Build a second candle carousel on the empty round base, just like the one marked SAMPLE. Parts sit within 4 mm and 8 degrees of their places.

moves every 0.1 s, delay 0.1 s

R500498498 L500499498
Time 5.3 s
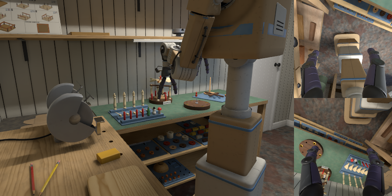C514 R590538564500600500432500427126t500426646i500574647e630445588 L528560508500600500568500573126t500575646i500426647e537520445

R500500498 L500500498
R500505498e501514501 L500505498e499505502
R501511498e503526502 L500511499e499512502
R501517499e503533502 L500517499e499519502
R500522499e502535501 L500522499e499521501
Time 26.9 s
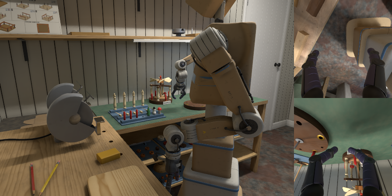C514 R560597635494587550401501487026t500478646i500521647e603504616 L524640424500600500541500591126t500575646i500426647e586562410

R462492462500476501500e480498498
R461492462499476501500e480499497
R461491463499477500500e479499498
R460491462500476500500e477500496
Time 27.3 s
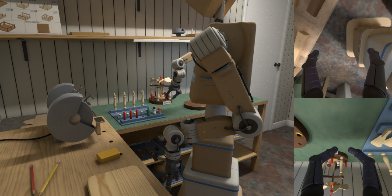C514 R543594620478587545411500455026t500478646i500521647e594504615 L524640424500600500541500591126t500575646i500426647e586562409

R461492462500476500500e476499494
R461493462500477501500e476498494
R462494462500478501500e477500494
R461495461500478501500e476502491
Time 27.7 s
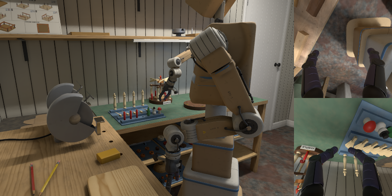C514 R526592605464586535430500428026t500478646i500521647e584504612 L524640424500600500541500591126t500575646i500426647e586562409

R462498461499479500500e475502490
R462498462499480500500
R462499462500481501500
R463500461500481501500
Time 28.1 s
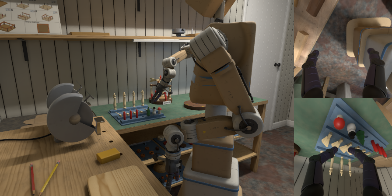C514 R509591589456587523454500411026t500478646i500521647e572505607 L524640424500600500541500591126t500575646i500426647e586562409

R464501462500483500500
R466501464499486500500e472502480
R472500470499491501500
R479500477500495501500
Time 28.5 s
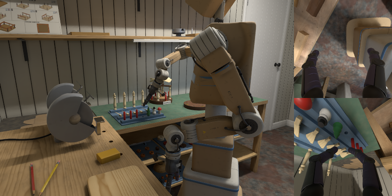C514 R494593574452587512475500403026t500478646i500521647e561506600 L524640424500600500541500591126t500575646i500426647e586562409

R488499486
R496499493
hold
R501499500
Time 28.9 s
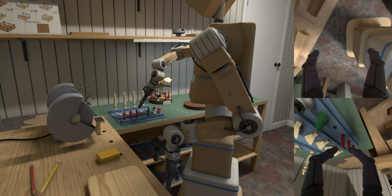C514 R490593569451587511478500403026t500478646i500521647e558507597 L524640424500600500541500591126t500575646i500426647e586562409

hold
hold
hold
hold
R498504500
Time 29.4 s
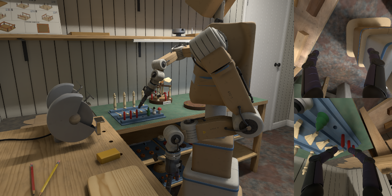C514 R490593569451587511478500403026t500478646i500521647e558507597 L524640424500600500541500591126t500575646i500426647e586562409

R494511501
R490518502
R489520503
R490517502
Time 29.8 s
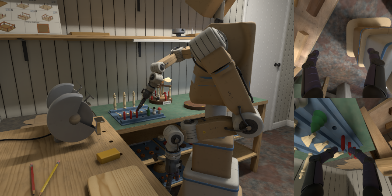C514 R486600570452587511477500403026t500478646i500521647e556511594 L524640424500600500541500591126t500575646i500426647e586562409

R493513502
R497507500
hold
hold
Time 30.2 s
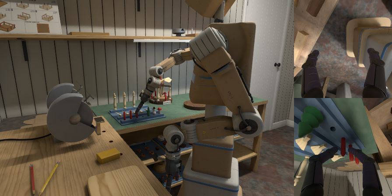C514 R484604571451587511478500403026t500478646i500521647e555514593 L524640424500600500541500591126t500575646i500426647e586562409

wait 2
R500499500t500506500i500495500
hold
R500499499t500506500i500495500
Rt500506500i500495500
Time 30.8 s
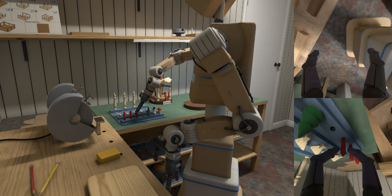C514 R484604571451587511477500403018t500483646i500518647e555514593 L524640424500600500541500591126t500575646i500426647e586562409

Rt500506500i500495500
Rt500506500i500495500
R501498499t500502499i500497499
R501494500t500505497i500491496
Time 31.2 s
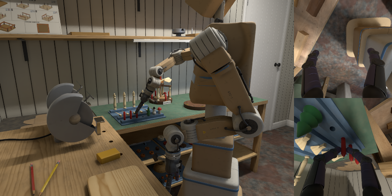C514 R483604571451587511478500403010t500488647i500515647e555514593 L524640424500600500541500591126t500575646i500426647e586562409

R501489500t500509495i500485493
R501484500t500510495i500485493
R500483499t500510496
R500481499i500486494e498487501
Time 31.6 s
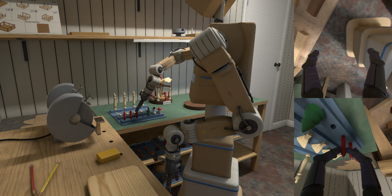C514 R484600571451586511477500403008t500488646i500514646e556511594 L524640424500600500541500591126t500575646i500426647e586562409

R501481499
R501487499
hold
hold
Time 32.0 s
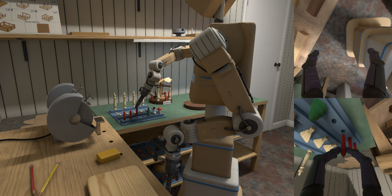C514 R484594571451587511477500403008t500488646i500514646e555508594 L524640424500600500541500591126t500575646i500426647e586562409

hold
R506497506
R512496513500501500500
R521494523500504500500
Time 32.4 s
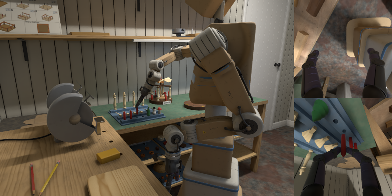C514 R486593573451587511477500403008t500488646i500514646e558507597 L524640424500600500541500591126t500575646i500426647e586562409

R528494530500508500500
R534495536500512500500
R536497537500514500500e529495521
R537498538500516500500e529495519
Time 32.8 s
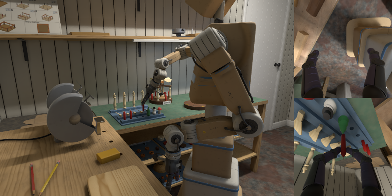C514 R498592587453586518463500407008t500488646i500514646e569506605 L524640424500600500541500591126t500575646i500426647e586562409

R538498538500517500500e529496516
R539499538500519499500
R538499536500519499500
R539498535500520500500
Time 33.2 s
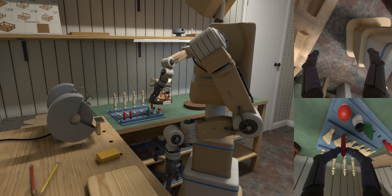C514 R514592603460587529440499420008t500488646i500514646e581504612 L524640424500600500541500591126t500575646i500426647e586562409

R541498534500520500500
R542498533500520500500
R542499531500519500500e526495505
R544498529500520500500e527495505
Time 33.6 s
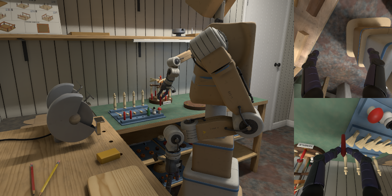C514 R532592617469587539420498439008t500488646i500514646e594504615 L524640424500600500541500591126t500575646i500426647e586562409

R545497526500520499500
R547498524500520499500
R548498523500519500500
R548498522500518500500
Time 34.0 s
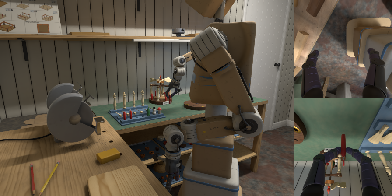C514 R551591628481587545407498464008t500488646i500514646e607503616 L524640424500600500541500591126t500575646i500426647e586562409

R549498522500518500500
R548500521500517500500
R548503522500516500500
R544506522500513499500
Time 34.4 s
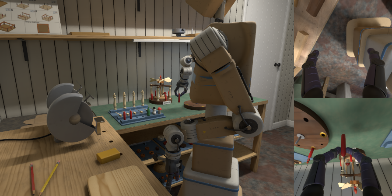C514 R571592637492587548401498487008t500488646i500514646e622502615 L524640424500600500541500591126t500575646i500426647e586562409

R539507521501510499500
R530507517501506500500
R520505511
R510503505
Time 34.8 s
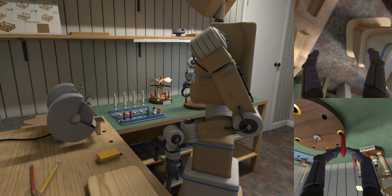C514 R584596645497587549400498497008t500488646i500514646e631502612 L524640424500600500541500591126t500575646i500426647e586562410

hold
hold
hold
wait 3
R500501499t500516493i500478490
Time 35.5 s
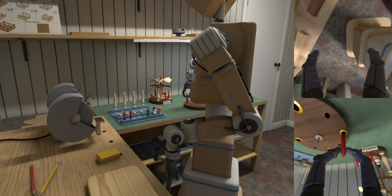C514 R585596645497587549400498497008t500488646i500514646e632502612 L524640424500600500541500591126t500575646i500426647e586562409

R500503499t500523488i500468482
R500504499
R500502499t500522488
R500502499i500467481
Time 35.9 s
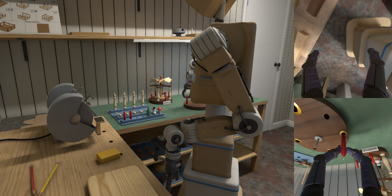C514 R585598645497587549400498497007t500490646i500513646e631502612 L524640424500600500541500591126t500575646i500426647e586562409

R501502499
R501502499
R500502499499500500500
hold
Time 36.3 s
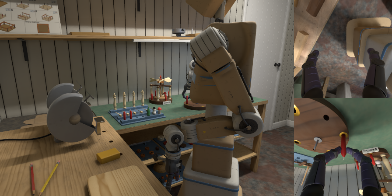C514 R585600646497587549400498497007t500490646i500513646e630503612 L524640424500600500541500591126t500575646i500426647e586562409

R501499498500500500500
hold
hold
hold
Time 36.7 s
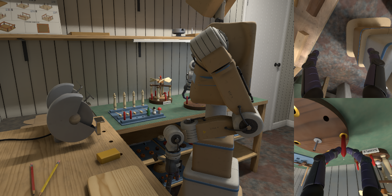C514 R585600645497587549400498497007t500490646i500513646e630503612 L524640424500600500541500591126t500575646i500426647e586562409

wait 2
R500502499
R500505499
R500506499
R500504499
R500502499
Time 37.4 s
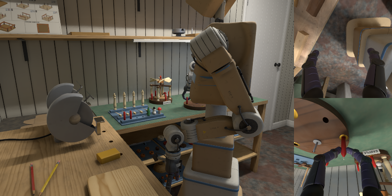C514 R585602645497587549400498497007t500490646i500513646e629503613 L524640424500600500541500591126t500575646i500426647e586562409

hold
hold
Rt500517492i500474487
Rt500506498i500491497
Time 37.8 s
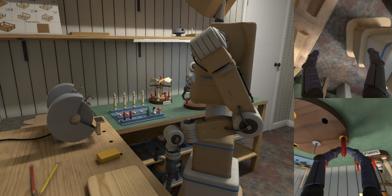C514 R585603645497587549400498497007t500490645i500513646e629504613 L524640424500600500541500591126t500575646i500426647e586562409

Rt500499500i500501500
Rt500497500i500503500
Rt500495500i500505500
Rt500490500i500507500
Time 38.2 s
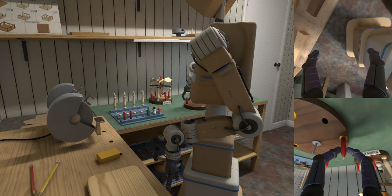C514 R585603645497587549400498497014t500486646i500517646e629504613 L524640424500600500541500591126t500575646i500426647e586562409

hold
Rt500495500i500502500
R500497497
R499496492
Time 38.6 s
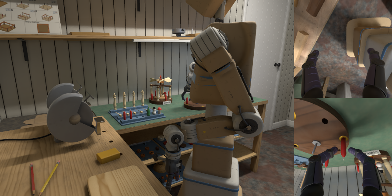C514 R585603645497587549400498497026t500478646i500521646e629504613 L524640424500600500541500591126t500575646i500426647e586562409

R496494487
R486492481500497500500
R474490478500494500500
R461491480500491500500
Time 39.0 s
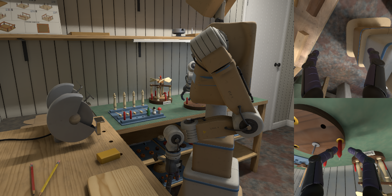C514 R579601639495587549400498492026t500478646i500521646e625504614 L524640424500600500541500591126t500575646i500426647e586562409

R452492484500489500500e462501507
R446493487500486499500e458499507
R447493490501485499500
R448494489501484500500
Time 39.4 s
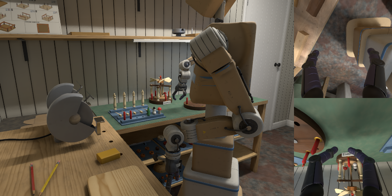C514 R558598634486587547403499474026t500478646i500521646e609504616 L524640424500600500541500591126t500575646i500426647e586562409

R448494487500483500500
R449494483500483500500
R451493478500482500500
R453493473501482501500e469499494
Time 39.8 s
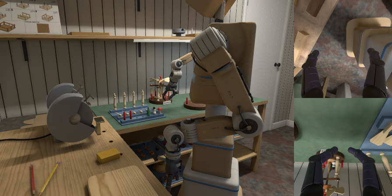C514 R536597627476587542413499451026t500478646i500521646e596505615 L524640424500600500541500591126t500575646i500426647e586562409

R454492469501481501500e469497493
R457492465500481500500e470498492
R461492463500482500500e471497491
R463492459500482500500
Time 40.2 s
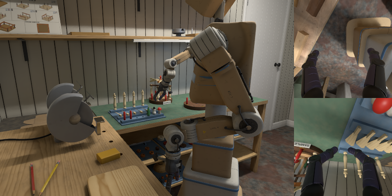C514 R518594614465587535428500430026t500478646i500521646e583504612 L524640424500600500541500591126t500575646i500426647e586562409

R465491457500482501500
R468492455500482500500
R469492455500482500500
R469493454500483500500
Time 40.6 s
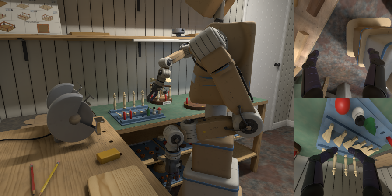C514 R503591596458587525449500414026t500478646i500521646e571504607 L524640424500600500541500591126t500575646i500426647e586562409

R469494455500484501500e472498482
R470496454500485501500
R469497455500486500500
R471500457500488500500
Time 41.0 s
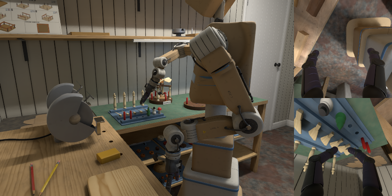C514 R490590577453587516468500405026t500478646i500521646e559504599 L524640424500600500541500591126t500575646i500426647e586562409

R473502461500490501500
R479504470500494501500
R486505480
R494503491
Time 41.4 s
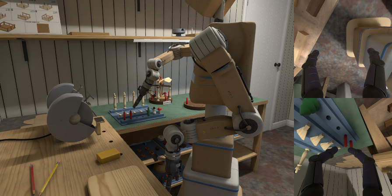C514 R480592565452587511477500403026t500478646i500521646e551506590 L524640424500600500541500591126t500575646i500426647e586562409

hold
hold
hold
hold
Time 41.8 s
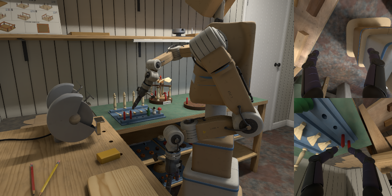C514 R480593564451587511477500403026t500478646i500521646e550507589 L524640424500600500541500591126t500575646i500426647e586562409

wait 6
R498505501
R494511502
R490517502e494509490
R489520502
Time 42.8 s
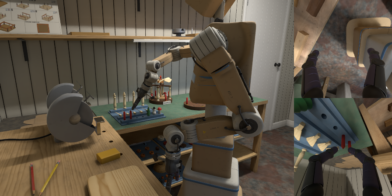C514 R478596565451587511477500403026t500478646i500521646e549509587 L524640424500600500541500591126t500575646i500426647e586562409

R490518502
R493514501
R496507501
hold
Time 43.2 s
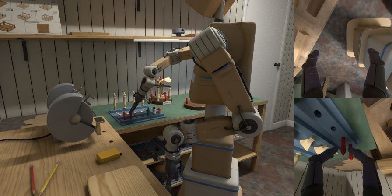C514 R474603566451587511477500403026t500478646i500521646e548513583 L524640424500600500541500591126t500575646i500426647e586562409

hold
hold
hold
Rt500505500i500496500
hold
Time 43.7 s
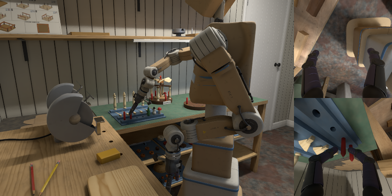C514 R474604566451587511477500403024t500479646i500520646e548514583 L524640424500600500541500591126t500575646i500426647e586562409

Rt500505500i500496500
Rt500505500i500496500
Rt500505500i500496500
Rt500505500i500496500
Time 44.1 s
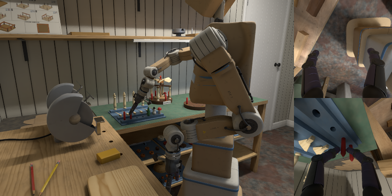C514 R474604566451587511477500403013t500486646i500515646e548514583 L524640424500600500541500591126t500575646i500426647e586562409

Rt500505500i500495500
Rt500503498i500495498
Rt500506497i500490496
Rt500509495i500485493
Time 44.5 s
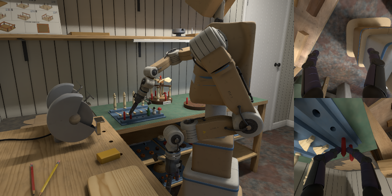C514 R474604566451587511477500403010t500488646i500514647e548513583 L524640424500600500541500591126t500575646i500426647e586562409

Ri500486494
Ri500486494
hold
hold
R501493499
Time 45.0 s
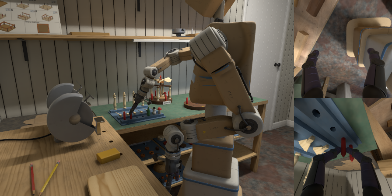C514 R474604566451587511477500403009t500488645i500514646e548514583 L524640424500600500541500591126t500575646i500426647e586562409

R501488499
R501485500
R501484500
R501481500
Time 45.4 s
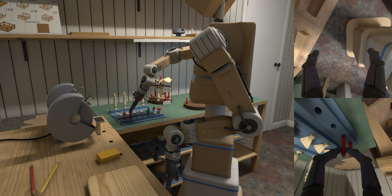C514 R474599566451587511477500403009t500488645i500514646e548511585 L524640424500600500541500591126t500575646i500426647e586562409

R501481499
R501487500
hold
hold
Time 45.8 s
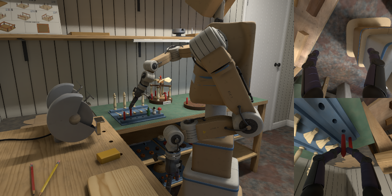C514 R474594566451587511477500403009t500488645i500514646e548508586 L524640424500600500541500591126t500575646i500426647e586562409

hold
R501499499
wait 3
R506497506
R513495514
R522493525500503500500
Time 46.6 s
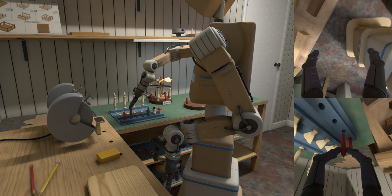C514 R475594567451587511477500403009t500488645i500514646e550507589 L524640424500600500541500591126t500575646i500426647e586562409

R529493533500507500500e522493526
R534495538500510500500e526492528
R537496541500511500500e530494528
R538497542500512500500e532496526
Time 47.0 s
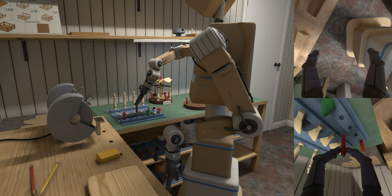C514 R487592581452586516467500405008t500488645i500514646e561504600 L524640424500600500541500591126t500575646i500426647e586562409

R537498543500513500500e532497523
R537499542500513499500e532497521
R537500542500514499500e532497519
R536499541500515500500
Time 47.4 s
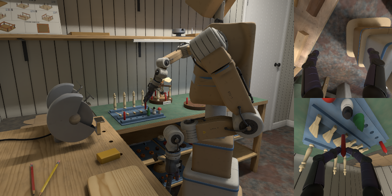C514 R502591599456587524451500413008t500488645i500514646e575503609 L524640424500600500541500591126t500575646i500426647e586562409

R537500541500515500500
R538499539500515500500
R539499538500515500500
R540498537500516500500
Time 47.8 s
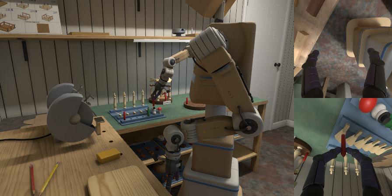C514 R518592616462587533433499425008t500488645i500514646e590503614 L524640424500600500541500591126t500575646i500426647e586562409

R541497535500516500500
R543496534500516500500e533496505
R545496533500516500500e532494502
R546495530500516500500e533497500
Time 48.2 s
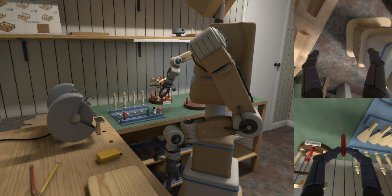C514 R536591631470587540418498442008t500488645i500514646e604502616 L524640424500600500541500591126t500575646i500426647e586562409

R546495528501516499500
R549494527501517500500
R550493525500517500500
R551492522500516500500
